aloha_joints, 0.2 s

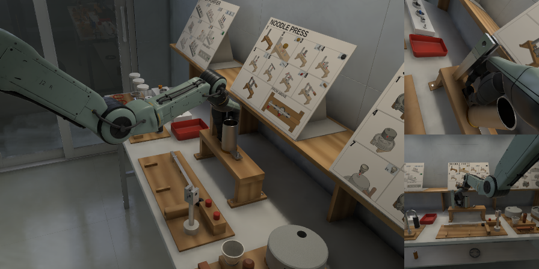R joints -21 38 62 12 -65 -19, 747 310 145, -1 0 -100, 78 62 -1, 4, tips 6 40 148, 32 71 150, 8 54 84, -14 50 75. Torso joints 745. Camera 280 -692 746, 32 81 -49, 94 -35 2
[-0.358, 0.665, 1.074, 0.205, -1.130, -0.340, 0.03, 0.006, 0.040, 0.148, 0.032, 0.071, 0.150, 0.008, 0.054, 0.084, -0.014, 0.050, 0.075, 0.745]

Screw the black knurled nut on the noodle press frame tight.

[-0.359, 0.664, 1.077, 0.203, -1.132, -0.339, 0.00, 0.020, 0.048, 0.146, 0.025, 0.063, 0.147, 0.008, 0.054, 0.084, -0.014, 0.050, 0.075, 0.745]
